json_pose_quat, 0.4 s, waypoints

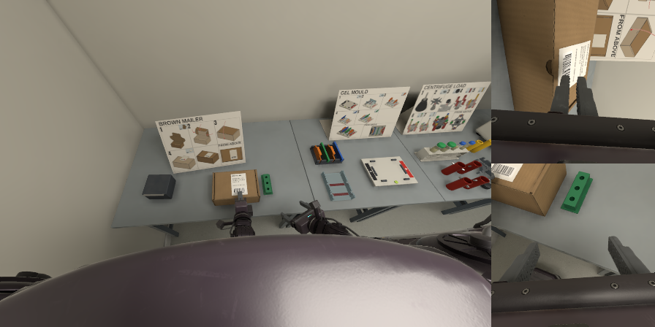R 306 -225 137, 64 30 -71, 43 -90 0, 91. L 396 -5 115, 90 1 -44, 44 0 90, 9. Base. Camera 121 -9 830, 53 -4 -85, -8 -100 0
{"right": {"position": [0.306, -0.225, 0.137], "rotation": [0.085, -0.902, -0.202, -0.372], "gripper": 0.091}, "left": {"position": [0.396, -0.005, 0.115], "rotation": [0.371, 0.596, 0.604, 0.378], "gripper": 0.009}, "base": [0.000, 0.000, 0.000]}

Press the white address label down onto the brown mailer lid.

{"left": {"position": [0.425, -0.005, 0.098], "rotation": [0.336, 0.621, 0.622, 0.338], "gripper": 0.006}}
